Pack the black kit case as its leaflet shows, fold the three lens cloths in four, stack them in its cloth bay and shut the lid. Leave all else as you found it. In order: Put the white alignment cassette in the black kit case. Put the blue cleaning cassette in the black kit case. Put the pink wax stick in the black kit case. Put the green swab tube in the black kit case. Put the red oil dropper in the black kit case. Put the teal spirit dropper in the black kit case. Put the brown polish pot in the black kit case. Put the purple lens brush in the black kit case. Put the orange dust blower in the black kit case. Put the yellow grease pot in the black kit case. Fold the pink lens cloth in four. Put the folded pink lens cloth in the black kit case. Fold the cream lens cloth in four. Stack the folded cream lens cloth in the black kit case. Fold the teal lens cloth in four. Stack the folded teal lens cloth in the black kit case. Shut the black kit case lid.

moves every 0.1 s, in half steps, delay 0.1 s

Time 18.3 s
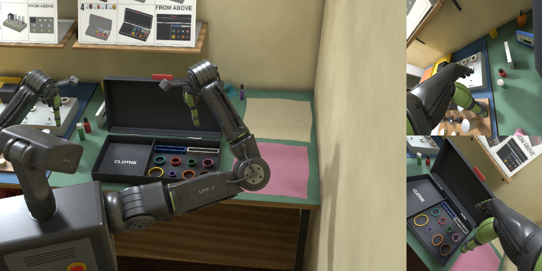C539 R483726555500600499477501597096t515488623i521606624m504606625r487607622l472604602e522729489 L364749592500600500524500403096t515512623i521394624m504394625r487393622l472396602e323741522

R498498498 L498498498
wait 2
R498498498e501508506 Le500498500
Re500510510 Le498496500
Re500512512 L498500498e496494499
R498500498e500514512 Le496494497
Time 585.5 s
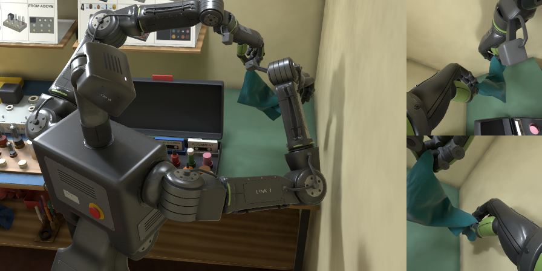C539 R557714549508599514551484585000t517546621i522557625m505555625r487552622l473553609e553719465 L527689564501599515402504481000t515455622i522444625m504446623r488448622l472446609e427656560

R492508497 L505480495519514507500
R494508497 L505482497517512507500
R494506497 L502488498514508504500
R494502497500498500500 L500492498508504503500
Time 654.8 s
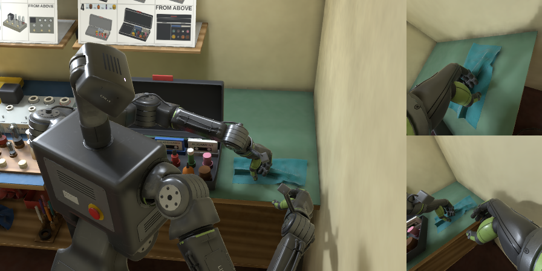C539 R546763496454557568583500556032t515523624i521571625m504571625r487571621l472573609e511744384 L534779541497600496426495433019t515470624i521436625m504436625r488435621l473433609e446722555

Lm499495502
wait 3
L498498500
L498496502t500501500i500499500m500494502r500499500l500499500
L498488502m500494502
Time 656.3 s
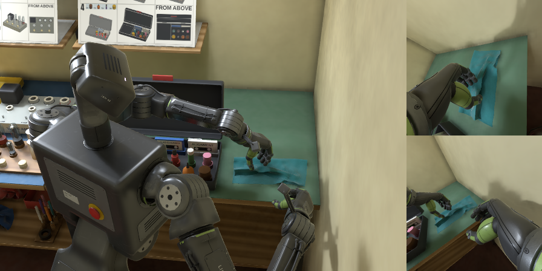C539 R546763496454557568583500556032t515523624i521571625m504571625r487571621l472573609e511744384 L533770545497600499414497449035t515478624i521428625m504428625r488428621l473426609e441717561

L492496513500530498500t500505500i500495500m500494500r500495500l500494500e481494517
L490498513500530498500t500504500i500496500r500496500e481494517
L492496513501530496500t500505500i500495500m500495500r500495500l500495500e481496515
L492498513501530496500t500505500i500495500m500496500r500496500l500496500
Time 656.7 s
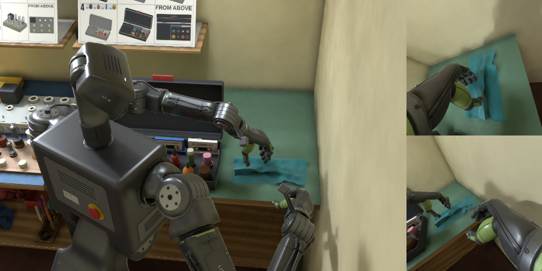C539 R546763496454557568583500556032t515523624i521571625m504571625r487571621l472573609e511744384 L532769547498600500405498470047t515484624i521422625m504422625r487422621l473419610e437716565

L492498513500530498500t500505500i500495500m501495500r500495500l500495500
L490506515498528498500t500504500i500496500r500496500
L492510515498528498500t500504500i500496500m500496500r500496500l500497500
L492514515500526498500
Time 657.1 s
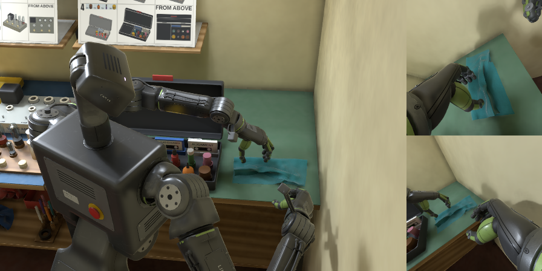C539 R546763496454557568583500556032t515523624i521571625m504571625r487571621l472573609e511744384 L531770550500600500400500492058t515489624i521417625m504417625r487416622l473413610e433717568

L492514513500522498500t500502500r500498500l500499500
L494510509500516498500m500499500
L495506505500508498500l500499500
L496502501500504498500
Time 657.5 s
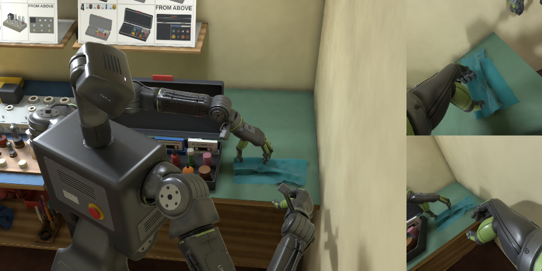C539 R546763496454557568583500556032t515523624i521571625m504571625r487571621l472573609e511744384 L530773553501600500400501508063t515492624i521414625m504414625r487414622l472412609e431719568

hold
L498498500500500500500
L498498500
L498498500
L498504502
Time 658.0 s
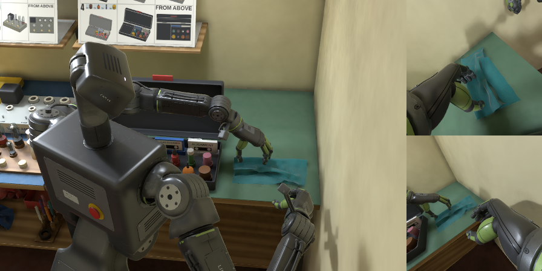C539 R546763496454557568583500556032t515523624i521571625m504571625r487571621l472573609e511744384 L530774553501600500400501510063t515492624i521414625m504414625r487413621l473412609e431720568

L499510506
L499514506
L497512504
L498508502
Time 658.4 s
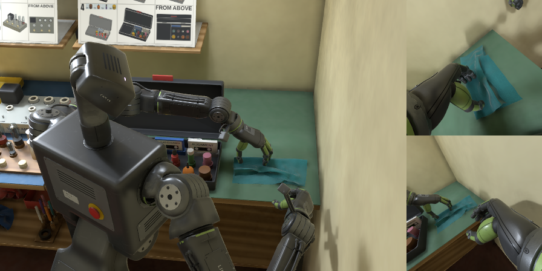C539 R546763496454557568583500556032t515523624i521571625m504571625r487571621l472573609e511744384 L530776555501600500400501510063t515492624i521414625m504414625r487413621l473412609e431721568

L498506502
L498506500
L498504500
hold
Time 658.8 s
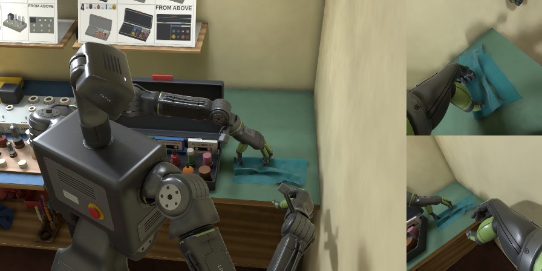C539 R546763496454557568583500556032t515523624i521571625m504571625r487571621l472573609e511744384 L530778555501600500400501510063t515492624i521414625m504414625r487413621l473412609e431722567

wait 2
L496500499
L496504499
L498504500
L498504500
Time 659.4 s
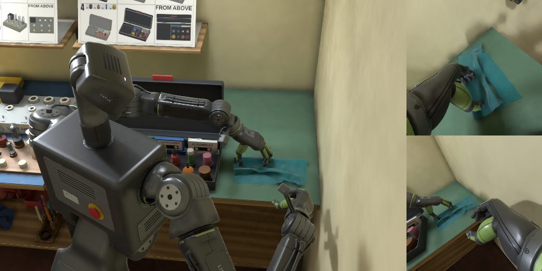C539 R546763496454557568583500556032t515523624i521571625m504571625r487571621l472573609e511744384 L530779555501600500400501510063t515492624i521414625m504414625r487413621l473412609e431722567

hold
L498504502
L497504504
L497502508
L498502512t501500500
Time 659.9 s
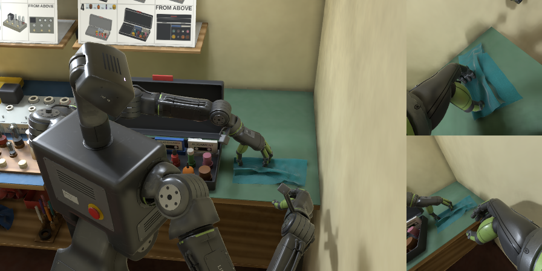C539 R546763496454557568583500556032t515523624i521571625m504571625r487571621l472573609e511744384 L530779555501600500401501510064t515493624i521414625m504414625r487413621l473412609e431723567

L498504514t500500501
L498504514
L497504516
L499504518
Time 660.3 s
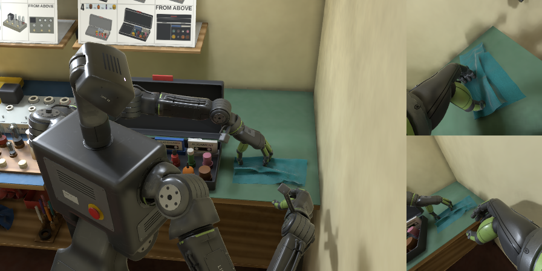C539 R546763496454557568583500556032t515523624i521571625m504571625r487571621l472573609e511744384 L531779557501600500401501510064t517493625i521414625m504414625r488413621l473412609e431723567

L499504520t497499500
L497504518t498498500i500502500m500501500r500507500l500506500
L497504518t498494500i500505500m500502500
L499504518t498492499i500506500
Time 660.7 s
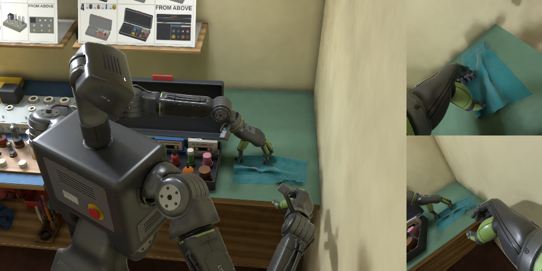C539 R546763496454557568583500556032t515523624i521571625m504571625r487571621l472573609e511744384 L531779560501600500400501510064t517493625i521414625m504414625r487414621l473413610e432722566

L499504516m500503500r500503500l500502499
L498504512i500503500m500503500r500503500l500503500
L498502510i500503500m500504500r500505500l500505500
Lm500504500r500505500
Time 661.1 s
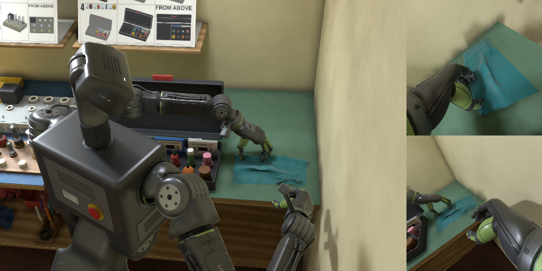C539 R546763496454557568583500556032t515523624i521571625m504571625r487571621l472573609e511744384 L531779563501600500400501510053t517487624i521420625m504417625r488421621l473419609e432723566

L497502506t498499500r500504500l500504500
Li500501500m500503500r500503500
Ll500502500
Li500501500
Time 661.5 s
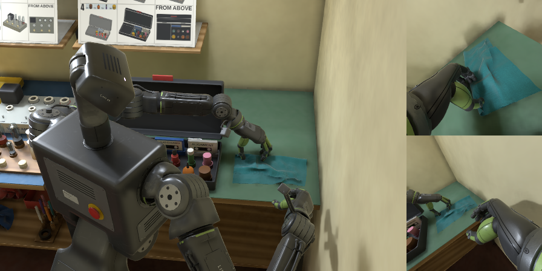C539 R546763496454557568583500556032t515523624i521571625m504571625r487571621l472573609e511744384 L531779563501600500400501510049t517486624i521423625m504421625r488426621l473424609e432723566

Lr500501500l500502500
Li500501500m500501500r500501500
hold
L496498501r500501500
L496492501m500501500
L496486499
L497480493502500498500t500502500i500498500m500498500r500497500l500496501
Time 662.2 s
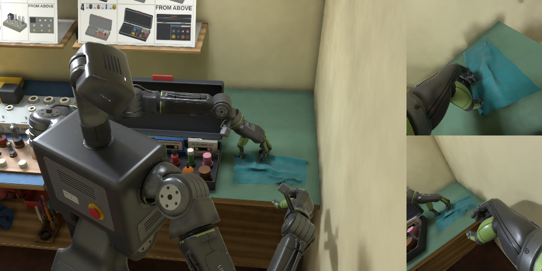C539 R546763496454557568583500556032t515523624i521571625m504571625r487571621l472573609e511744384 L531778563501600500400501510047t515486624i521424625m504423625r488428621l473426609e432722566

L496478485504500499500t500503500i500495500m500496500r500492500l500492500
L493480479504500499500t500508500i500489500m500490500r500486501l500485499
L494484475504502499500t500504500i500494500m500495500r500490500l500492499
L495488471506502499500t500506500i500493500m500493500r500490500l500493499
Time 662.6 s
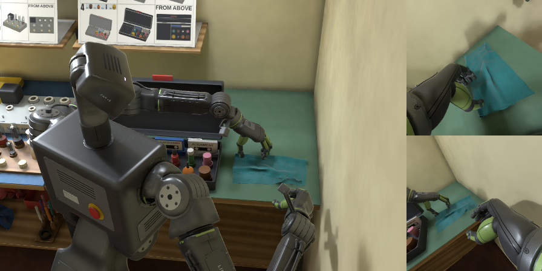C539 R546763496454557568583500556032t515523624i521571625m504571625r487571621l472573609e511744384 L531775560502600503401502510059t515490624i521416625m504416625r488418622l472415609e431721568

L493494467506502499500t500504500i500496500m500496500l500496499
L493500467506502499500m500496500
L493504470504502499500l500498500
L494508475r500499500
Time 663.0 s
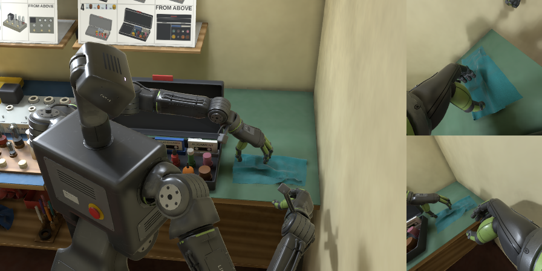C539 R546763496454557568583500556032t515523624i521571625m504571625r487571621l472573609e511744384 L530774554503600507401502512068t515495624i521411625m504411625r488411622l472410608e430720568

L495510479502500498500l500499500
L496512485
L497512491
L497512495
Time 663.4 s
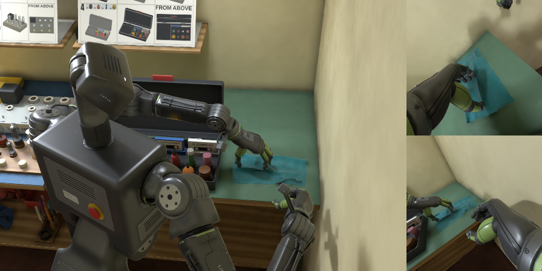C539 R546763496454557568583500556032t515523624i521571625m504571625r487571621l472573609e511744384 L529777550503600509401502512069t515495624i521411625m504411625r488410622l472408608e430722568

L496508497
L498504500
L498502500
hold
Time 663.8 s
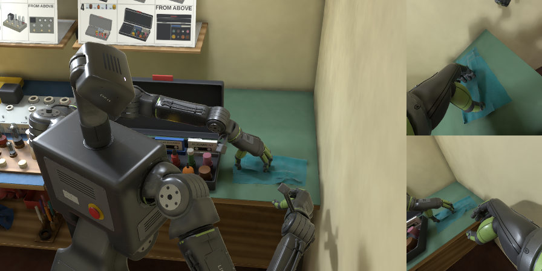C539 R546763496454557568583500556032t515523624i521571625m504571625r487571621l472573609e511744384 L529779550503600509401502512069t515495624i521411625m504411625r488410622l472408608e430723567

hold
Li500499500
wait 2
L498502500
hold
Lt500500501
hold
L498504502t501500501
L496504501
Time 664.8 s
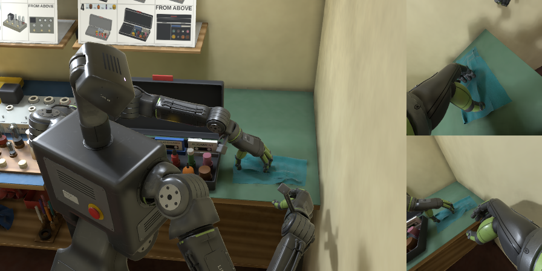C539 R546763496454557568583500556032t515523624i521571625m504571625r487571621l472573609e511744384 L529779550503600509401502512069t514496625i521411625m504411625r488410622l472408608e431723567

L496504497t501501500i500501500r500504500l500503501
L497502495t501497500i500503500m500502500r500506500l500506501
L495502491t501492500i500506500m500503500
L494504489t502490500i500506500m500503500
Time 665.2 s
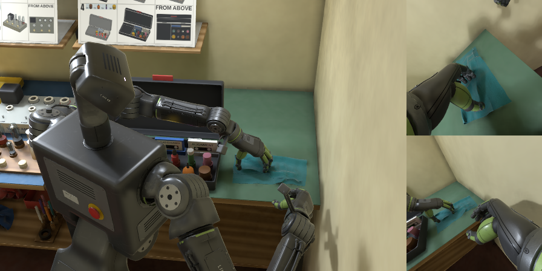C539 R546763496454557568583500556032t515523624i521571625m504571625r487571621l472573609e511744384 L529779549503600509401502512068t513495625i521413625m504412625r488415622l472413610e431723567

L494504485t502492500m500503500r500503500l500502500
L496504485t503495500m500503500r500504500l500503500
L497502483i500502500m500503500r500505500l500505500
L497502483m500503500r500504500l500504500
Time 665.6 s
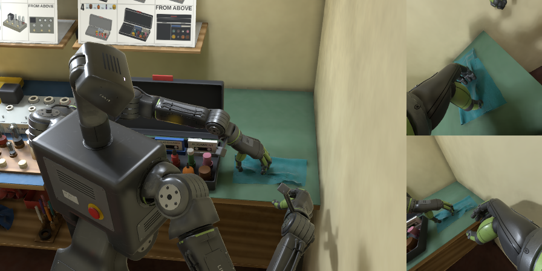C539 R546763496454557568583500556032t515523624i521571625m504571625r487571621l472573609e511744384 L529779547503600509401502512057t512489625i521418625m504416625r488419622l472417610e431723567

L497504483i500502500m500503500r500504500l500504500
L495504483
L495504483t503500500m500502500r500503500l500502500
L495504483t503500500i501502500l500502500
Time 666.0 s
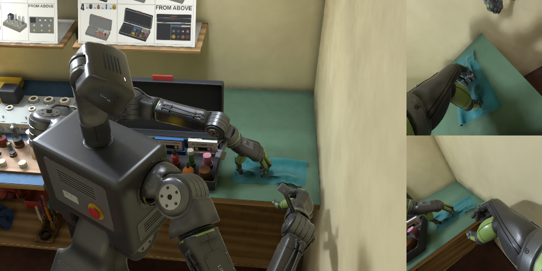C539 R546763496454557568583500556032t515523624i521571625m504571625r487571621l472573609e511744384 L529779544503600509401502512054t512488624i520419625m504419625r488423622l472421609e431724566

L494504485r500502500
L494504485m500501500
L494504487t503499500l500501500
L496504489m500501500r500501500
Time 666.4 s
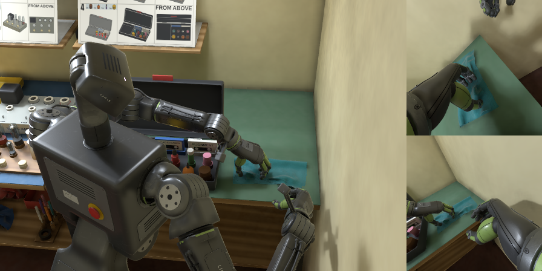C539 R546763496454557568583500556032t515523624i521571625m504571625r487571621l472573609e511744384 L528779541504600509401503512053t512488624i521420625m504420625r488425622l472423609e431725566

L495504491m500501500l500501500
Li500501500
Lm500501500r500501500l500501500
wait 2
L496502497
L496500497
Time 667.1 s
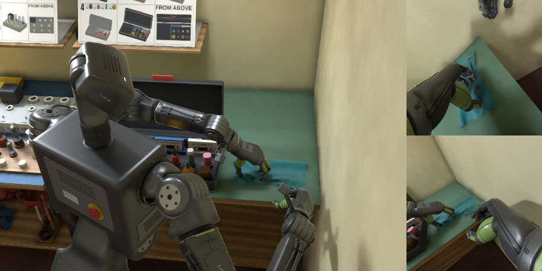C539 R546763496454557568583500556032t515523624i521571625m504571625r487571621l472573609e511744384 L528779540504600509401503512051t512488624i520421625m504421625r488427622l472424609e431725566

L496494499t502501500i501499500m500498500r500496500l500497500
L496488501498500502500t502503500i501496500m500495500r500491500l500492500
L495480503t501506500i500492500m500492500r500487500l500487500
L495476505498500502500m500493500r500489500l501491500
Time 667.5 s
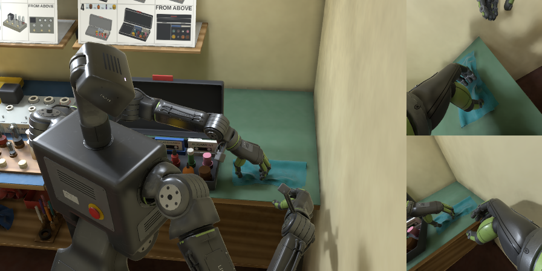C539 R546763496454557568583500556032t515523624i521571625m504571625r487571621l472573609e511744384 L528778540503600508401502512056t515489624i521418625m504418625r488421622l472419610e431724566

L490474511496500499500
L486476514494500499500l500498499
L483482516494502501500
L481486517494502501500
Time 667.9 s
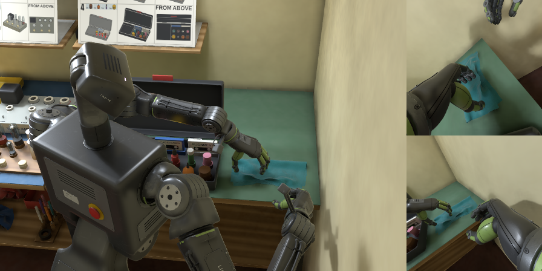C539 R546763496454557568583500556032t515523624i521571625m504571625r487571621l472573609e511744384 L526773542503600505401502512065t515493624i521413625m504413625r488412622l473412609e429722568

L481490519494502501500l500499500
L481494517494502501500
L484496512
L489496506496500499500
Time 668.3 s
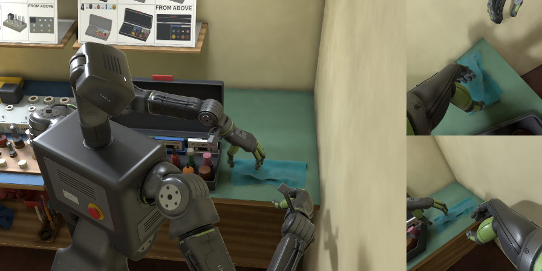C539 R546763496454557568583500556032t515523624i521571625m504571625r487571621l472573609e511744384 L522772546502600500401502513066t515494624i521413625m504413625r488412622l472410609e425722571

L493496503
hold
hold
hold
L498500500502500500500l500501500
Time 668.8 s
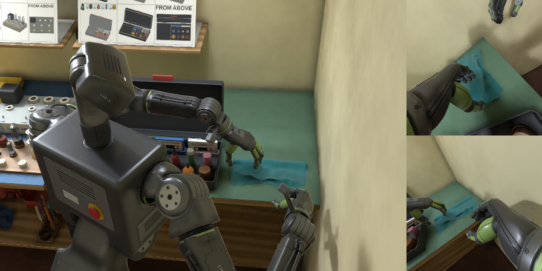C539 R546763496454557568583500556032t515523624i521571625m504571625r487571621l472573609e511744384 L521771546502600499401502513066t515494624i521413625m504413625r488412622l472410609e423722571

L496502501t500498500i500501500r500502500l500502500
L491506505504500503500t500493500i500504500m500501500
L489508506505500505500t500497500i500503500m500503500r500503500l500502500
L491510507505500505500t500493500i500504500
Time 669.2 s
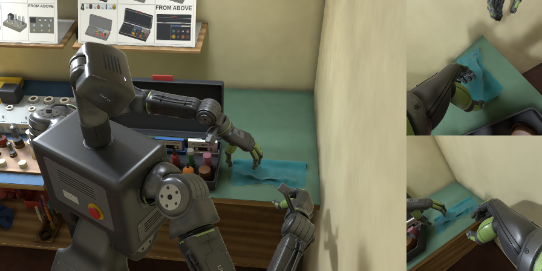C539 R546763496454557568583500556032t515523624i521571625m504571625r487571621l472573609e511744384 L521773547500600501401500513061t515490624i521415625m504413625r488414622l473412609e423722571

L491512507505500505500t500501500i500501500m500503500r500502500l500502500
L491514505t500501500
L491514503502500502500
L493512503
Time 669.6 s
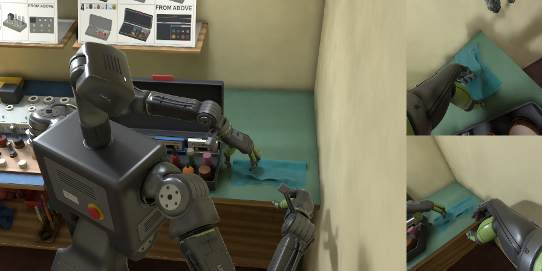C539 R546763496454557568583500556032t515523624i521571625m504571625r487571621l472573609e511744384 L519776548497600504401497513057t515489624i521417625m504416625r488416622l473414609e424722571

L496508501
L496506501
hold
hold
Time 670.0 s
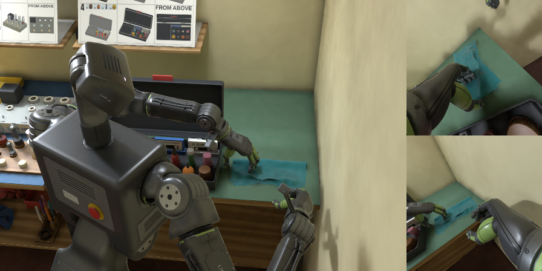C539 R546763496454557568583500556032t515523624i521571625m504571625r487571621l472573609e511744384 L518778549497600504401496513058t515490624i521417625m504416625r488416622l473414609e423723571

L498498500
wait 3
L498500500
L498502500
L498504500
hold
